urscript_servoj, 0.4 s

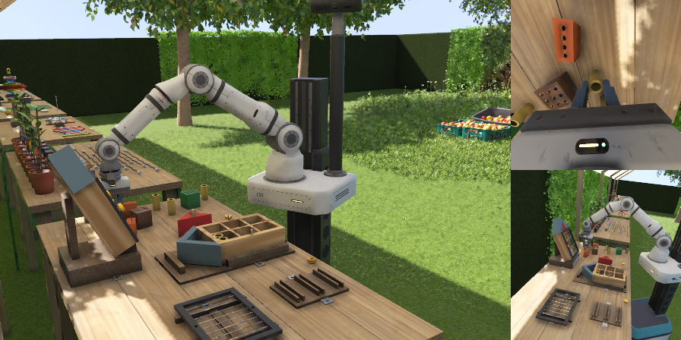R joints 33 50 80 0 51 -89, 595 -348 65, -1 0 -100, 84 -55 -1, 28. Torso joints 496. Base. Camera 1599 877 594, -81 -53 -25, -54 84 -2
servoj([0.5756, 0.8709, 1.3902, -0.0050, 0.8867, -1.5609])
rq_move(191)
set_torso([0.496])
set_base([0.000, 0.000, 0.0000])

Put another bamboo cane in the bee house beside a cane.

servoj([0.5753, 0.8548, 1.3942, -0.0059, 0.8986, -1.5596])
rq_move(255)
set_base([0.000, 0.000, -0.0007])
